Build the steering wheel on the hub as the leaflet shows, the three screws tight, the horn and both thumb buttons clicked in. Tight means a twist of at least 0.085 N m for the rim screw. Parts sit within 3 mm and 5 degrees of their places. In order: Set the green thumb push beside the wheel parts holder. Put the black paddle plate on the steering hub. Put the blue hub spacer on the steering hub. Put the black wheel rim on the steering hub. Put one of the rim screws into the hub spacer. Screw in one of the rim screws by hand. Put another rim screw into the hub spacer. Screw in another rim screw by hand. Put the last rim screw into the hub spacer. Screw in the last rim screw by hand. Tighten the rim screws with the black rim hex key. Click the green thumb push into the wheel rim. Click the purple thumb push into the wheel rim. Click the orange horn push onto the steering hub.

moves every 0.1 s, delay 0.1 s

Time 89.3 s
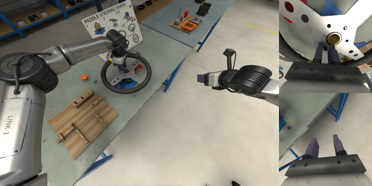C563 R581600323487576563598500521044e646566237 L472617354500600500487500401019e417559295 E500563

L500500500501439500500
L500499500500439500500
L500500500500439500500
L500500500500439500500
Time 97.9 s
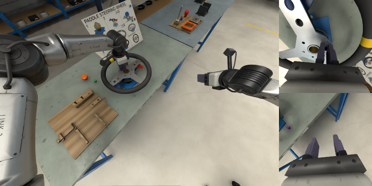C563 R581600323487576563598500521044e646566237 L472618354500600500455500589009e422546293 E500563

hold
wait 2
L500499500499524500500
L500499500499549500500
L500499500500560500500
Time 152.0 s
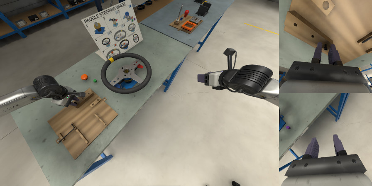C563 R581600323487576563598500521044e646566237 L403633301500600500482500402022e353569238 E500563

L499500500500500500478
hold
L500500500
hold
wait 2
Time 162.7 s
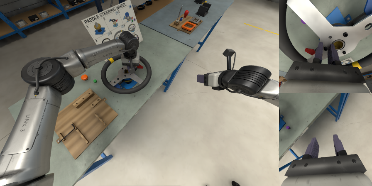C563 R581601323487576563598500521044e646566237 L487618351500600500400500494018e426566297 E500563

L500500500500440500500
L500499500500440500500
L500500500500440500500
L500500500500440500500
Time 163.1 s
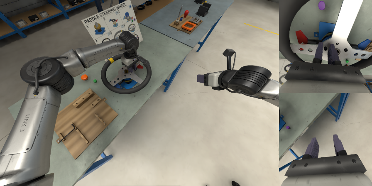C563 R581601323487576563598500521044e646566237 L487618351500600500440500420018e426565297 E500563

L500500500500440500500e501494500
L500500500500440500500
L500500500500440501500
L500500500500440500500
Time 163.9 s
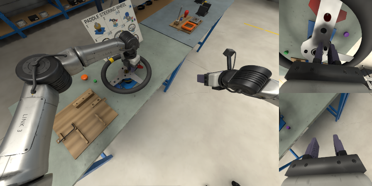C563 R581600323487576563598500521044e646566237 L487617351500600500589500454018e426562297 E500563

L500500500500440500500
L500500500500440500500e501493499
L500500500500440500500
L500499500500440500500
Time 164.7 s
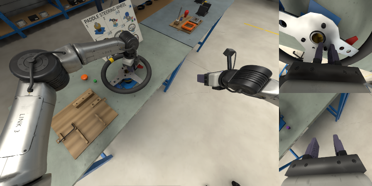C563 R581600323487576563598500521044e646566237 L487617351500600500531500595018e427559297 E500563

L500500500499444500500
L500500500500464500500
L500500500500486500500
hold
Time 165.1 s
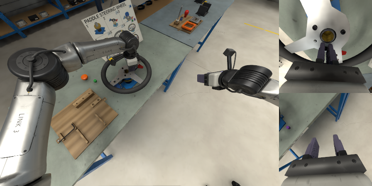C563 R581600323487576563598500521044e646566237 L487617351500600500467500595009e428557297 E500563

L500500500500500500500
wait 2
L500500500500524500500
L500500500500549500500
L500500500500560500500
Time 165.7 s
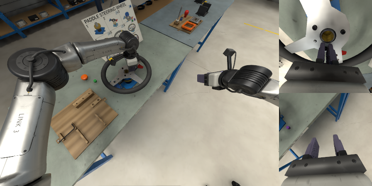C563 R581600323487576563598500521044e646566237 L487617351500600500478500598009e428557297 E500563

L500500500500560500500e500501500
L500500500500560500500
L500500500500560500500
L500500500500560500500
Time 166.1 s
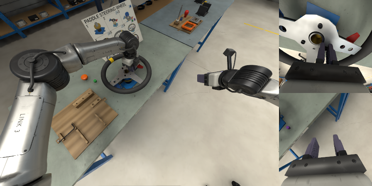C563 R581600323487576563598500521044e646566237 L487617351500600500560500580009e427559297 E500563

L500500500500561500500
L500500500500561500500
L500500500500560500500
L500500500500560500500
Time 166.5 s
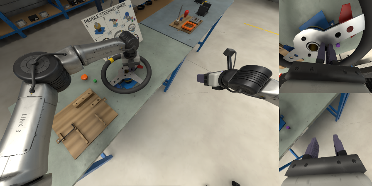C563 R581600323487576563598500521044e646566237 L487617351500600500600500505009e427561297 E500563

L500500500500561500500
L500500500499561500500
L500500500499560500500
L500500500500560500500
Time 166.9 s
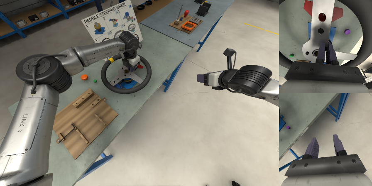C563 R581600323487576563598500521044e646566237 L487617351500600500568500426009e426563297 E500563

L500500500500561499500
L500500500500561500500
L500500500500560500500
L500500500499560500500
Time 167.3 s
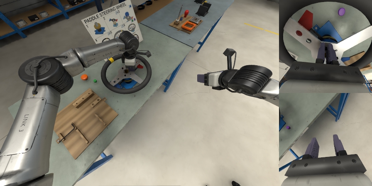C563 R581600323487576563598500521044e646566237 L487617351500600500487500401009e426565297 E500563

L500500500499560500500e501499500
L500500500500560500500
L500500500500561500500
L500500500500561500500
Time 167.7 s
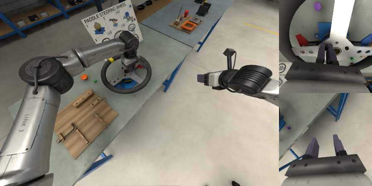C563 R581600323487576563598500521044e646566237 L487617351500600500416500446009e426565297 E500563

L500500500500560500500
L500500500500560500500
L500500500500557500510
L500500500500537500509
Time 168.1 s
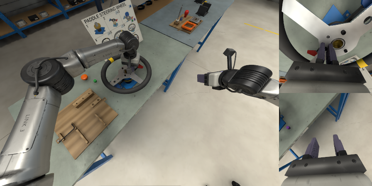C563 R581600323487576563598500521044e646566237 L487617351500600500404500530009e426566297 E500563

hold
hold
hold
hold
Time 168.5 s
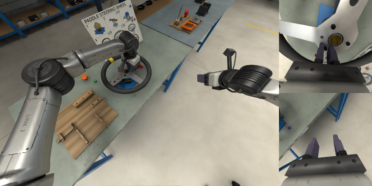C563 R581600323487576563598500521044e646566237 L487617351500600500419500559017e426567297 E500563

hold
hold
L500500501500476500500
L500500501500452500500
L500500500500441500500
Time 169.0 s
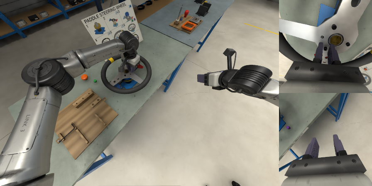C563 R581600323487576563598500521044e646566237 L487617351500600500412500548018e426567297 E500563

L500500500500440500500e501494500
L500500500500439500500
L500499500500439500500
L500500500500440500500
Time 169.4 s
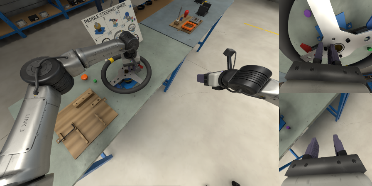C563 R581600323487576563598500521044e646566237 L487618351500600500406500465018e426565297 E500563

L500500500500440500500
L500500500500440500500
L500500500500439500500
L500500500500439500500
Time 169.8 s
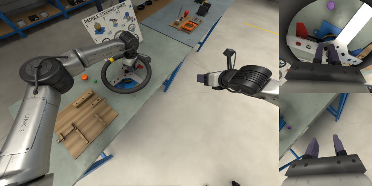C563 R581600323487576563598500521044e646566237 L487618351500600499466499406018e426565297 E500563

L500500500500440500500
L500500500500440500500
L500500500500440500500
L500500500500440500500e501494500
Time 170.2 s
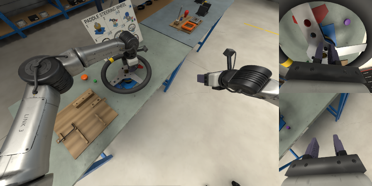C563 R581600323487576563598500521044e646566237 L487618351500600499551499414018e426564297 E500563

L500500500500440501500
L500499500500439501500
L500500500500439500500
L500500500501440500500
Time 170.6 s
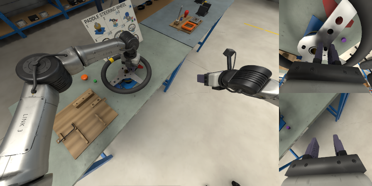C563 R581600323487576563598500521044e646566237 L487618351500600499599500483018e427562297 E500563

L500500500500440500500
L500500500500440500500
L500500500500439500500
L500500500500439500500e503492500
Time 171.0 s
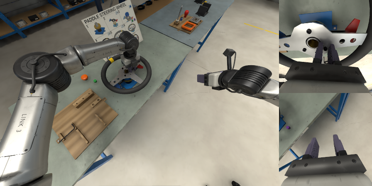C563 R581600323487576563598500521044e646566237 L487618351500600500576500565018e427561297 E500563

L500500500500440500482
L501500500500440500500
L501499500500444500500
L500500500500464500500
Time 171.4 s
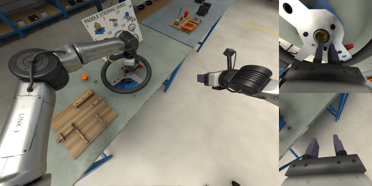C563 R581600323487576563598500521044e646566237 L487618351500600500499500600018e428557297 E500563

L500500500500486500500
hold
hold
L500500500500500500500
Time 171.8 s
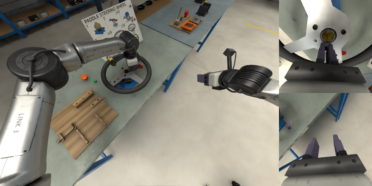C563 R581600323487576563598500521044e646566237 L487618351500600500468500595008e428557297 E500563

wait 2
L500500500500524500500
L500500500500548500500
L499500501500560500500
L499500501500560500500
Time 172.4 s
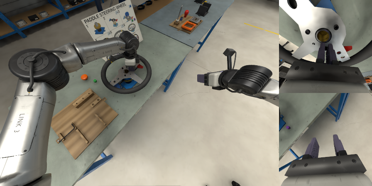C563 R581600323487576563598500521044e646566238 L487618351500600500511500599008e428558297 E500563

L499500501500560500500
L500500501500560500500
L500500501500560500500
L500500501500560500500
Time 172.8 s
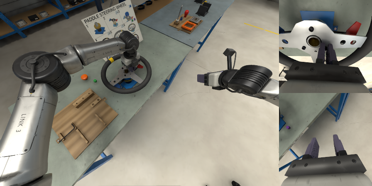C563 R581600323487576563598500521044e646566238 L487618351500600499583500556008e427560297 E500563

L500500501500561500500
L500500501500561500500
L500500501500560500500
L500500501500560499500e499501500
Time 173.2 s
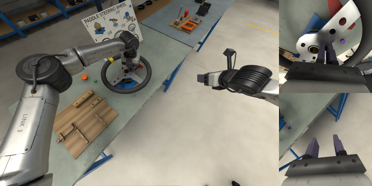C563 R581600323487576563598500521044e646566238 L487618351499600499596500472008e427562297 E500563

L501500501500560499500
L501500501500560500500
L501500501500561500500
L501500501500561499500
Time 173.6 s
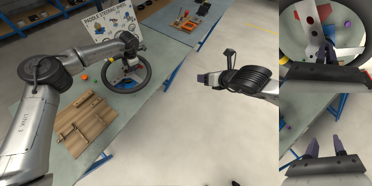C563 R581600323487576563598500521044e646566238 L487618351499600499541500409008e426563297 E500563

L501500501500560499500
L501500501500560499500
L501500501500561500500
L501500501500561500500
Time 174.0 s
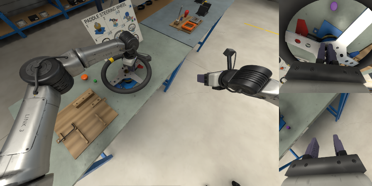C563 R581600323487576563598500521044e646566238 L487618351500600500456500410008e426565297 E500563

L501500500500560500500
L501500500500560500500
L501500500500560500500
L501500500499561500500
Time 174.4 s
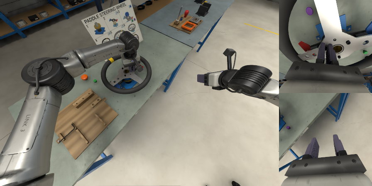C563 R581600323487576563598500521044e646566237 L487618351500600500403500476008e426566297 E500563

L500500500499561500500
L500500500500556500510e501499501
L500500500500536500500
hold
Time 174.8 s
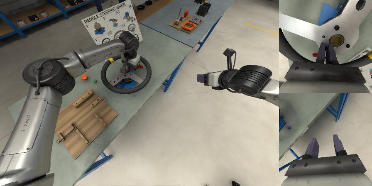C563 R581600323487576563598500521044e646566237 L487618351500600500416500554008e426567297 E500563

hold
L500500500500500500500
hold
hold
L500500500500476500500
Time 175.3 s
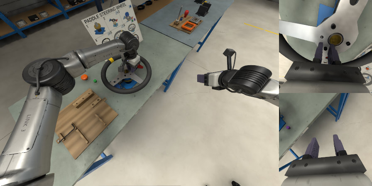C563 R581600323487576563598500521044e646566237 L487618351500600500419500559018e426567297 E500563

L500500500500451500500
L500500500500440500500
L500500500500440500500
L500500500500440500500
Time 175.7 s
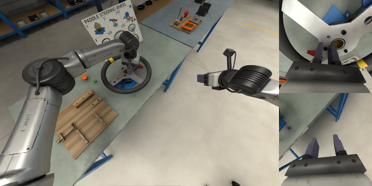C563 R581600323487576563598500521044e646566237 L487618351500600500400500508018e426566297 E500563

L500500500500440500500
L500500500500439500500e501494500
L500500500501439500500
L500500500501439500500
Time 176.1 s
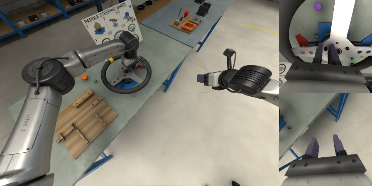C563 R581600323487576563598500521044e646566237 L487618351500600499430499429018e426565297 E500563

L499500500500440500500
L500500500500440500500
L500500500500440500500
L500500500500440500500
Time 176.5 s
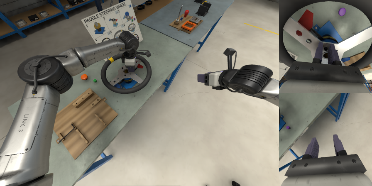C563 R581600323487576563598500521044e646566237 L487618351500600500510500400018e426564297 E500563

L500500500500439500500
L500499500500439500500
L500500500500440500500
L500500500500440500500
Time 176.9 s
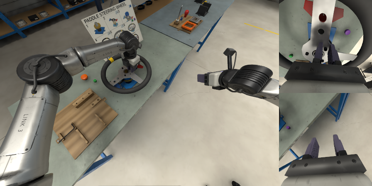C563 R581600323487576563598500521044e646566237 L487618351500600499583500444018e426563297 E500563

L500500500500439500500e503493501
L500500500500439500500
L500500500500440501500
L500500500500440500500
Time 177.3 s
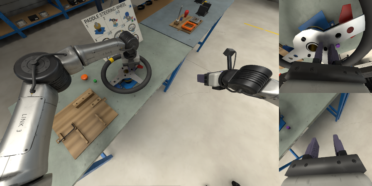C563 R581600323487576563598500521044e646566237 L487618351500600500596500527018e427561297 E500563

L501499500500440500500
L500500500500440500500
L500500500500440501482
L500500500500440500500
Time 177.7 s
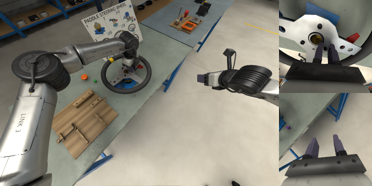C563 R581600323487576563598500521044e646566237 L487618351500600500542500591018e427559297 E500563

L500500500500443500500
L500500500500463500500
hold
L500500501500498500500
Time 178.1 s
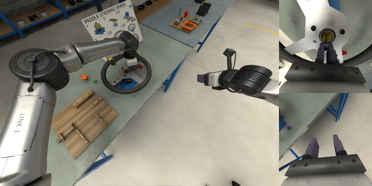C563 R581600323487576563598500521044e646566238 L487618351500600500469500595010e428558297 E500563

hold
hold
hold
L500500501500525500500
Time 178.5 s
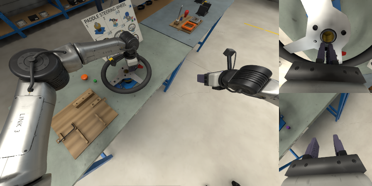C563 R581600323487576563598500521044e646566238 L487618351500600500467500594009e428558297 E500563

L500500501500549500500
L500500501500560500500
L500500501500560500500
L500500501500560499500
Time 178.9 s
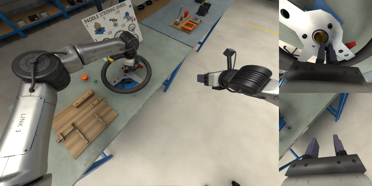C563 R581600323487576563598500521044e646566238 L487618351500600500532501595009e427559297 E500563

L500500501500561499500
L500500501500561500500e500501500
L500500501500560500500
L500500501500560500500
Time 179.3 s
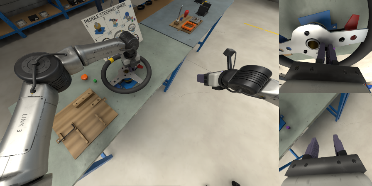C563 R581600323487576563598500521044e646566238 L487618351500600499593501536009e427561297 E500563

L500500501500560499500
L500500501500561499500
L500500501500561500500
L500500500500560500500
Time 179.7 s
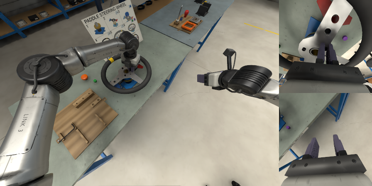C563 R581600323487576563598500521044e646566238 L487618351500600499588500452009e427563297 E500563

L500500500500560499500
L500500500500560499500
L500499501500560500500
L500499501500561500500
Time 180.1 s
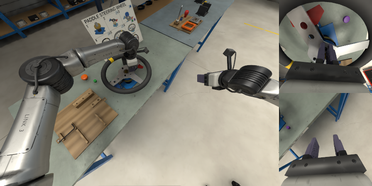C563 R581600323487576563598500521044e646566237 L487618351500600500520500402009e426564297 E500563

L500499501500561500500
L500499501500560500500
L500499501500560500500
L500499501500560500500e500500500
